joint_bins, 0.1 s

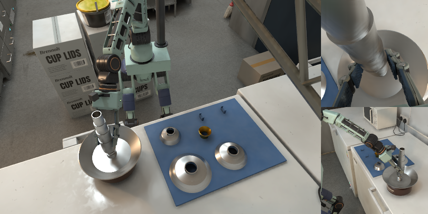R joints -3 23 -25 101 35 18 -31, 667 -193 183, 65 -18 -74, -28 -96 0, 50. Torso joints 312. Base. Camera 1136 -50 870, -65 9 -75, 16 99 -2

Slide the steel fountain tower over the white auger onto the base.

132 130 133 130 131 124 124 67 128 128 128 128
